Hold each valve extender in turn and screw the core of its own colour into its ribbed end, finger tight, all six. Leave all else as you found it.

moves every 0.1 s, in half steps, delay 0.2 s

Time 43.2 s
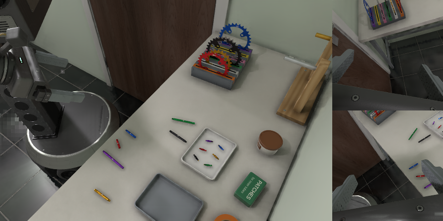C551 R448599355564564542549508413110e340558320 L466587476566564461428542445110e425502550

hold
R500496500 L500496500
R500486500e500486500 L500486500e500486500
R500474500e500472500 L500472500e502472500
R500460500e500460500 L500460500e502460500
R498450502e500456500 L498452500e496454503
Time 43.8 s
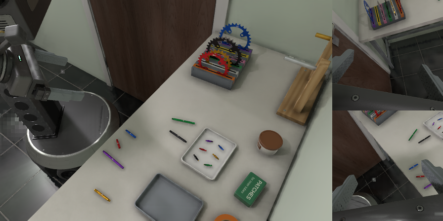C551 R448596355564564542549508413110e340555320 L466584476566564461428542445110e425499550

R498446502e500452500 L500446500e493452505
R500452500e500454500 L500450502e497454505
R500454500e500456500 L500454502e498456502
R502454500e500456500 L500456500e500456500
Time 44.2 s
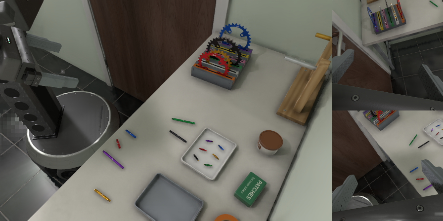C551 R448586356564564542549509413110e340548320 L466575476566564461427542445110e424492551

R500456500e500456500 L500456500e500456500
R500456500e500456500 L500456500e502456500
R500456500e500456500 L500456500e500456500
R500456500e500458500 L500458500e500458500
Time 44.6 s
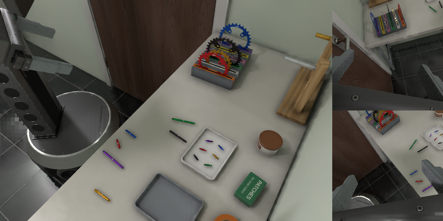C551 R448576355564564542549508413110e340537320 L466565476566564461427542445110e424481551

R500460500e500460500 L500460500e502458500
R500460500e500458500 L500460500e502458500
R500458502e500456500 L500458500e500458500
R500460502e500460500 L500462502e502460498
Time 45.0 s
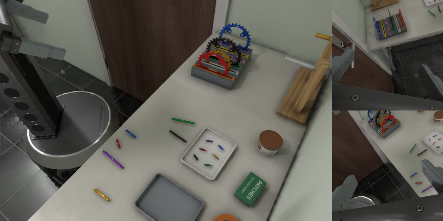C551 R448568355564564542549508413110e340530320 L466557476566564461427542445110e424474551

R500470500e500462498 L500470502e507462493
R500486500 L498486500e507476493
R500496500 L500496500
hold
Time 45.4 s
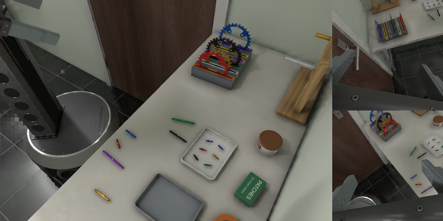C551 R448561355564564542549508413110e340520320 L466550477567563461428542445110e425465550

hold
hold
R520516495500502500500 L501516480500500500460
R543536488498506502500 L504536455500500500460
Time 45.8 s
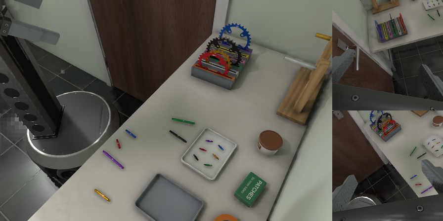C551 R448561355564564542549508413110e340521320 L466550477566564461428542445110e425465550

R568558479497518506500 L513556432500500500460
R581572473497530510500 L521564418500500500460
R591580471496542515500 L523570414500500500460e541546387
R593582473494552515500 L523570414500500500460e535554390
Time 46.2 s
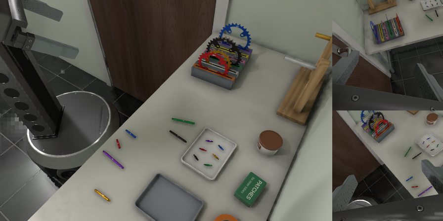C551 R458570353565567536541509409110e349522316 L468558467566563461428542445086e431468538

R595586475492558513500 L524570410500500500460e535564398
R597588473491560509500 L530570409498500500470e534572411
R599588470491560507500 L534568407490496501500e548594435
R595588473490560503500 L536568406481490507500e563622461
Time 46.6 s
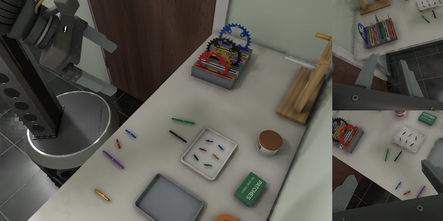C551 R480590347566575505500507400110e382533310 L474575446566564461427542445021e441483511

R592586475492554501500 L538568412462480515500e567638487
R588584478492548499500 L539566416443470524500
R576576480492536497500 L538560424432464532500
R562568483494524497500 L535554429426462538500
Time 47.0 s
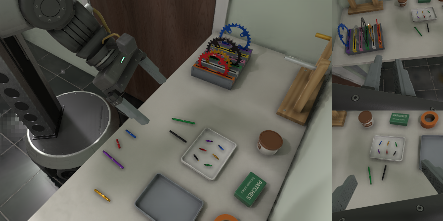C551 R497606342562576480467503406110e404546314 L481588429566561456431525432020e451502506

R543556486 L532546441423464543500
R527542490 L529540450423466545500
R512522496500502498500 L529534458424468547500e515610538
R504506499 L527532460424470549500e504608530
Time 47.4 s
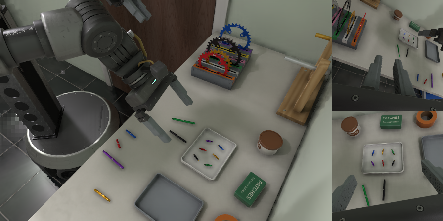C551 R509621338559575469454500411110e419558322 L489600413563551442457461419020e460535511

L527530464426474552500e496610531
L526530468427476554500e489608524
L527528474427478558500e481608523
L525528478427482560500e474610518
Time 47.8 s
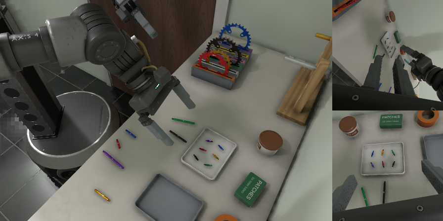C551 R510622338559574469453500412110e419559322 L494607405559540430495415447020e459557516

L526522482430484562500
L525522489434488563500
L524520497440490561500
L523518507447492556500
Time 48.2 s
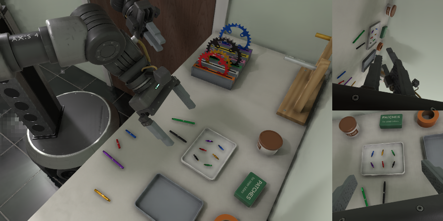C551 R510622338559574469453500412110e419559322 L498612401554529421534407489020e455573517

L519512520458496544500
L514508528470498532500
L507502523484500516500
hold
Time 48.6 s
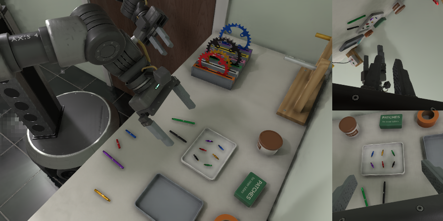C551 R510622338559574469453500412110e419559322 L502615402549519415565426521020e448587519

hold
hold
R512514486497492496460e489492493 L500500500
R528530472497482490460e474496487
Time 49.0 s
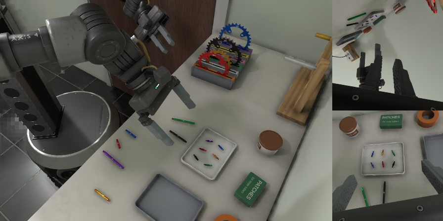C551 R510622338559574469453500412110e419559322 L503615404548517414568430524020e447589522

R540548456494472483460e462510485
R544558452491466477460
R542560452491472477460
R535558463494480483461
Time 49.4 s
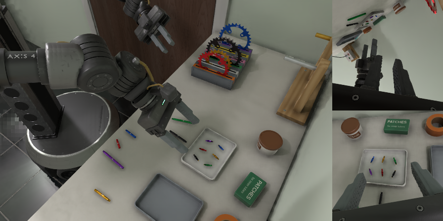C551 R517631331571567477469501405063e414561320 L503615405548517414568430524020e447589522

R528554480497488490500
R519542491
R509526495
hold
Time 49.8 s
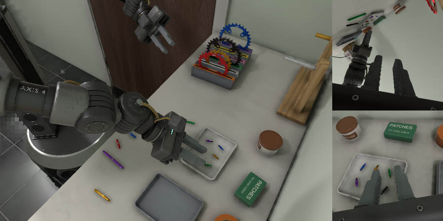C551 R523641326577561483478500402024e415567322 L503615404548518414568430524020e447589522

hold
hold
hold
hold
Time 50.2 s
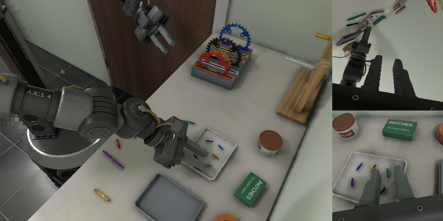C551 R524643325578560483478500402024e416569324 L503615404548517414568430524020e447589522

R502502502500500500489
R504504501
R506508501
R506508501
R506510499
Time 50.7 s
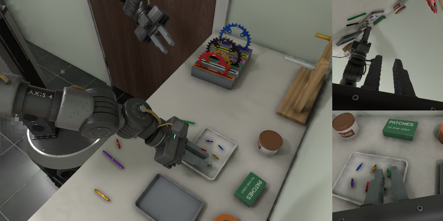C551 R525643325578560483478500402013e416569324 L503615404548517414568430524020e447589522

R506508499
R506510501
R506508501
R504508501
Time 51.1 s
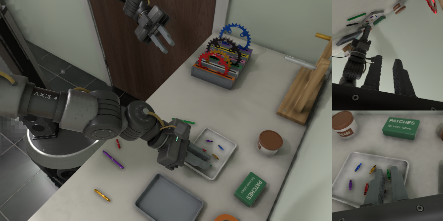C551 R526645325578560483478500402013e418571325 L503615404548517414568430524020e447589522

R502504500
R500504500
hold
R498504500
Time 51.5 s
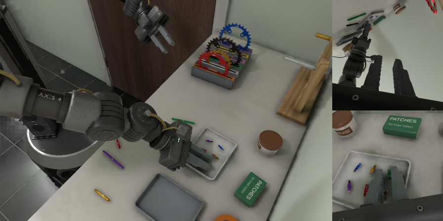C551 R527647325578561483478500402013e419572326 L503615404548517414568430524020e447589522

R500504500
R500504500
R500500500
hold
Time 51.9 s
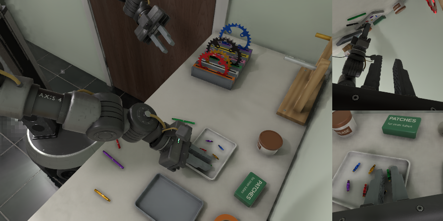C551 R527647325578560483478500402013e419573327 L503615405548517414568430524020e447589522

hold
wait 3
R500498502
R498498502500500500487
hold
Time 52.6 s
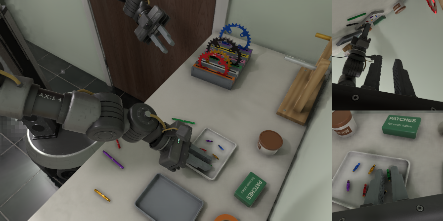C551 R527647325578560483478500402013e419572326 L503615404548517414568430524020e447589522

hold
hold
hold
hold
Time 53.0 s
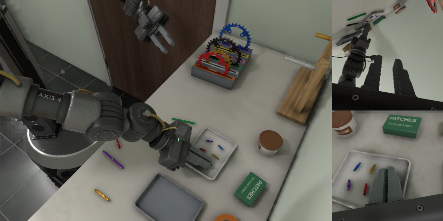C551 R527647326578560483478500402004e419572326 L503615404548517414568430524020e447589522

R497474510 L503502504510504483500
R493448525506502499500 L505502505519506465500
R486438542534512495500 L505500505522508457500
R480444557565522491500 L502500502521508461500
R480456561590532494500 L502500500513506476500
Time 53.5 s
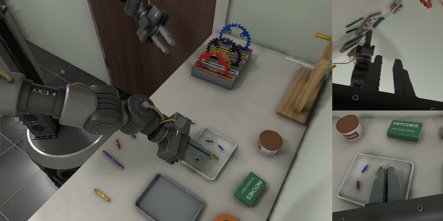C551 R526641329578561484477504403004e417570325 L504616405548518414557419515020e448588522

R484466557603536498500 L500502500505502491500
R485474553610536505500
R485478551609536511500
R484478547605536518500
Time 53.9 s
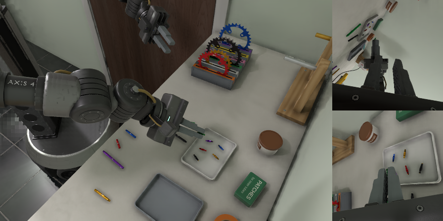C551 R522632340578562505457560432004e411565320 L504616405548517414544411507020e449585522

R484480547606536526500
R486484546603534532500e500500500
R486484546602532541500
R486482546599532547500
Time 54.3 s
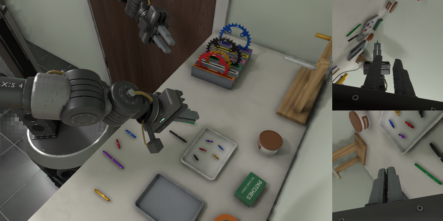C551 R518627351573559535435575511004e408565319 L504616405548517414544411507020e449585522

R484484547596530552500
R486486546595528558500
R486486546592524564500
R486486546584522571500
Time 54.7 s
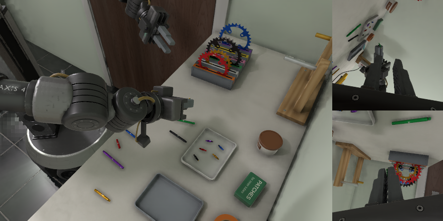C551 R515624360564552556425529559004e409567320 L504616405548517414544411507020e449585522

R486486548581518576500
R485486551578516580500
R485486551574512585500
R483486553569508590500
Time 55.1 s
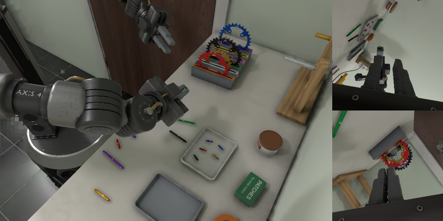C551 R512622369550541576441452564004e415572324 L504616405548517414544411507020e449585522

R484486557563506592500
R482486563557502595500
R481486569551498594500e564496544
R480484575539494579500e541502533
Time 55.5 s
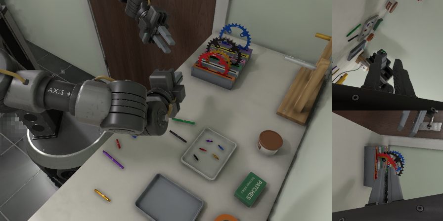C551 R508618382530526592502404526004e429577335 L504616405548517414544411507020e449585522

R478488578526494557500e509522519
R481492571514496532500e485536510
R487494554
R494496529
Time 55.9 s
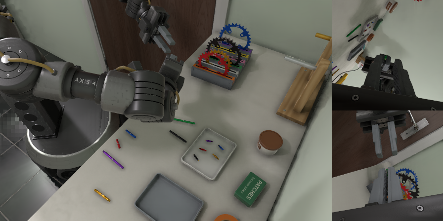C551 R504616397517516597544411507004e433580340 L504616405548517414545411507020e449585522

R497498510
hold
hold
L503500494498500498493
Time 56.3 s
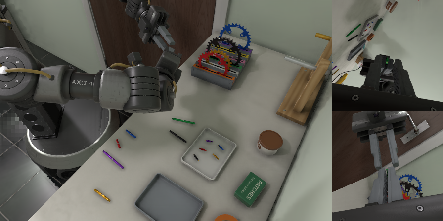C551 R503615401517516597545411507004e431583340 L504616405548517414545411507020e449585522

L507502489
L506502487496500499500
L507502491
L503502494498502498500
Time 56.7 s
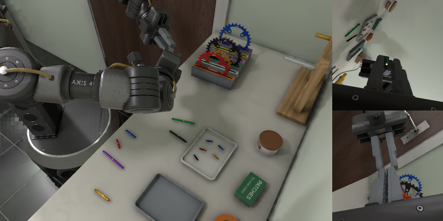C551 R503615401517516597545411507004e431583340 L505616403548515414544410508013e449586519

hold
L500502500500500500500
hold
L500500500500500500487
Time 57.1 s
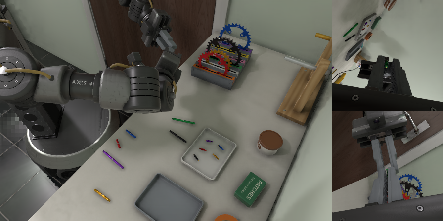C551 R503615401517516597545411507004e431583340 L505616402548514413543410509013e448586518

hold
hold
hold
hold
hold
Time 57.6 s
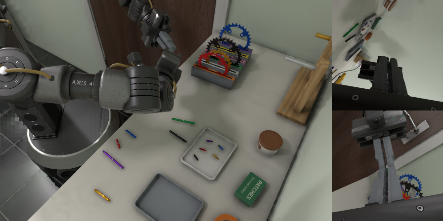C551 R503615401517516597545411507004e431583340 L506617402548514413543410509004e448587517

hold
hold
R500500500500500500510
hold
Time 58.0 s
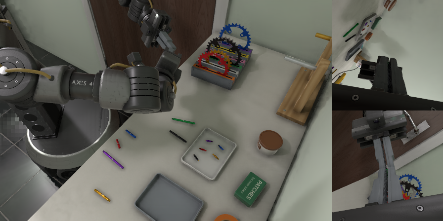C551 R503615401517516597545411507004e431583340 L506617402547514413543410509004e448586517

hold
hold
R500500486
R499500460
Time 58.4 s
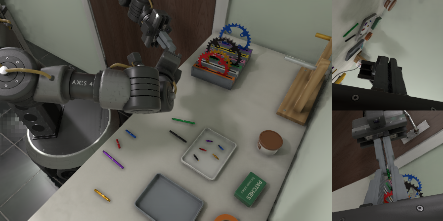C551 R503615401517516597545411507014e431583340 L506616402548514413543410509003e448586517

R502502439489500481500
R505508435473500451500
R506514443456496427510 L498498500490496517500
R506514453446490415500 L496498499475492550500
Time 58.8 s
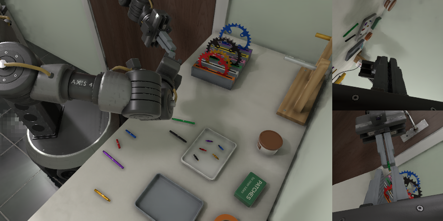C551 R504616392518519596536407511014e430577336 L506617402548514413543410509003e448587517

R507512463439484411500 L496498499460488576500e482528500
R508514469436480412500 L498498498454486589500
R508514473432474416500 L498498498450484594500
R508514473431468421500 L498498498450484596500
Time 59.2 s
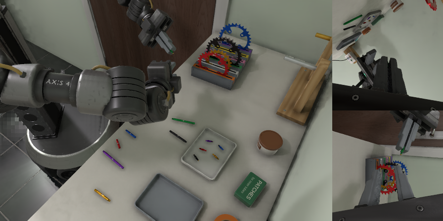C551 R505619383528537589483411543024e424573330 L505616402548515413567430525003e446590518

R508512473427462425500 L498498500448484596500
R509512475426458429500 L500498500450482594500e468532486
R509514477422452434500 L500500500448482596500
R507516479419448440500 L500498500448484596500
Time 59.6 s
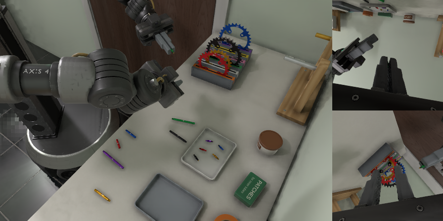C551 R507622378538558572432464564024e419566324 L505616402548515413588499548003e439598516

R507516479418446447500 L498500500449484598500
R509516479417442453500 L498500500450482596500e473518477
R509518479416438461500 L498500500450482596500e486508490
R509518481415434467500 L500498500448482596500e497502496
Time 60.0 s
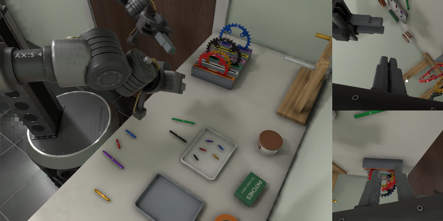C551 R509625372546575547411537528024e419561322 L505616402548516413549577541003e431605510

R509520481414432473500 L502498500448482596500e502500500
R511520480414430479500 L500500500448482596500e502498500
R511524480416430489500 L500500500448482596500e502498502
R511526478417432495500 L498500500450482594500e500500502
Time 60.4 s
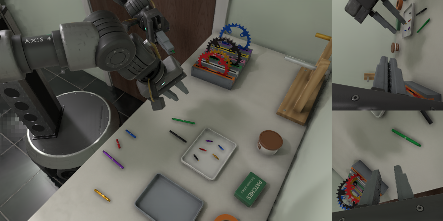C551 R511629368549585520426553458024e425559325 L505616402548517414483598509003e430606509

R513532478421436501500 L500500500452482589500e500500500
R515538476432444505500 L500500500460484574500e498500498
R513534480452460506500 L500500500476490546500
R505520489476482505500
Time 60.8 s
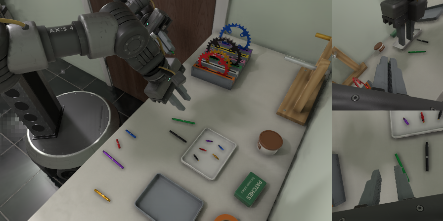C551 R513634364549587497456521413024e431560330 L505616402548517414433571477003e430605510

L498498500498500502500
hold
R500498502
hold
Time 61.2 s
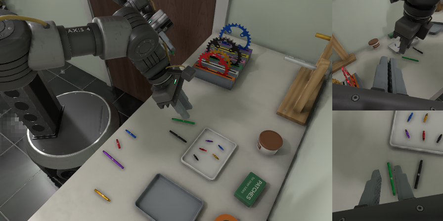C551 R515639361548587486473499404024e435561333 L505616401548517414422553467003e430606509

hold
R500500502
hold
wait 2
R503510495 L500500500507504489500
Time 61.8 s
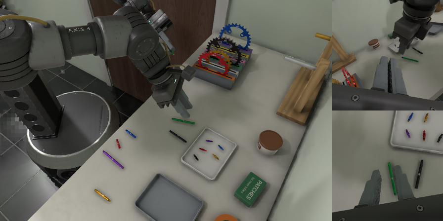C551 R515639362548587486473500404024e436561333 L504616402548517414422553467003e430606509

R505520491 L500500500513506478500
R505524493 L500500500512504482500
R505520495 L500500500
R504510497
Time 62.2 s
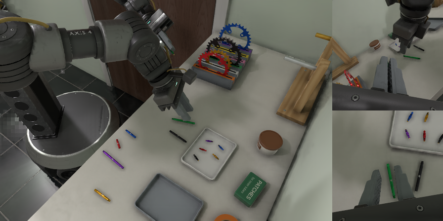C551 R516642360548587486473500404024e436562334 L505616402548518414427562472003e431605510

hold
R498500500
hold
hold
